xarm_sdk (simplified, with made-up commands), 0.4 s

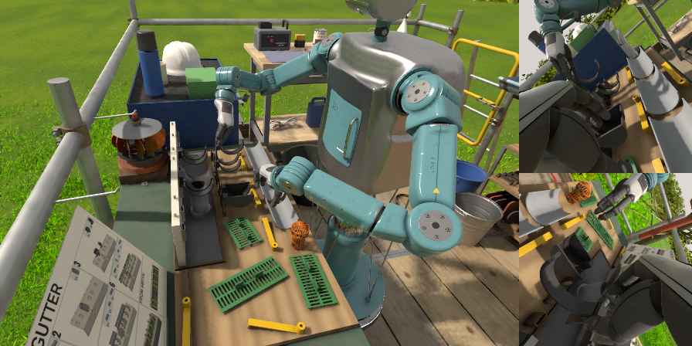R 506 -132 949, 35 -1 -93, 1 100 0, 6, tips 15 31 124, 16 60 125, 7 44 64. L 400 117 903, 6 -25 -97, -23 94 -26, 63, tips 15 -7 125, 21 -86 125, 4 -86 125. Base. Camera 616 786 1456, -22 -79 -57, -97 25 4
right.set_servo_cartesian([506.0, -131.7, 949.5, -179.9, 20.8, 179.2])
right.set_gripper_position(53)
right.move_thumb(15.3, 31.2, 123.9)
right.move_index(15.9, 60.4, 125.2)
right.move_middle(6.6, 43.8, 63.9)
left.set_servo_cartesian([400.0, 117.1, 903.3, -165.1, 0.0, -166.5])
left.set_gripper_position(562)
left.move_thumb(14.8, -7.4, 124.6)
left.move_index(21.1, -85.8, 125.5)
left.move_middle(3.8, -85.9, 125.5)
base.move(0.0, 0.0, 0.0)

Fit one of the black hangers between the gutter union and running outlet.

right.set_servo_cartesian([559.4, -103.2, 995.6, -179.8, 19.6, 179.6])
right.set_gripper_position(0)
right.move_thumb(16.5, 47.6, 119.0)
right.move_index(18.6, 43.8, 119.2)
right.move_middle(6.6, 44.8, 62.9)
left.set_servo_cartesian([400.1, 117.2, 903.2, -165.1, 0.0, -166.5])
left.set_gripper_position(565)
left.move_thumb(14.9, -7.1, 124.6)
left.move_index(21.1, -86.2, 125.5)
left.move_middle(3.9, -86.4, 125.5)
base.move(-0.1, 0.0, 0.0)
